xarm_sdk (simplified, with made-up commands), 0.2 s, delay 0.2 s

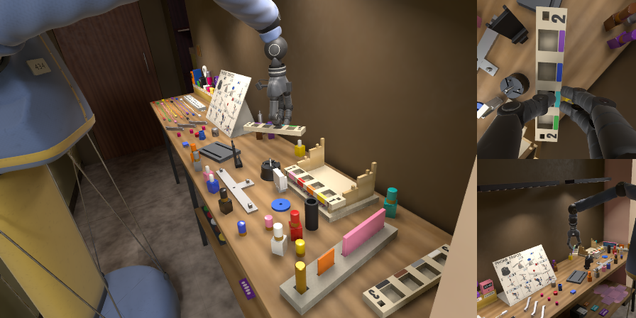R 865 14 966, 0 0 -100, 64 77 0, 5, tips 0 -12 175, 15 15 178, -15 15 178. Base. Camera 638 -932 1323, 5 89 -45, 98 -12 -13
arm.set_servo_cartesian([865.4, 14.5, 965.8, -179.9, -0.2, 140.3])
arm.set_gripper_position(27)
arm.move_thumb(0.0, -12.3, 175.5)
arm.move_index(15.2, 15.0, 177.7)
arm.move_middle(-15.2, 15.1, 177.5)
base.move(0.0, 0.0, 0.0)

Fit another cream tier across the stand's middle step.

arm.set_servo_cartesian([871.5, -36.3, 965.7, -179.6, -0.2, 178.2])
arm.set_gripper_position(0)
arm.move_thumb(0.0, 12.1, 161.8)
arm.move_index(15.2, -5.6, 168.4)
arm.move_middle(-15.2, -5.6, 168.3)
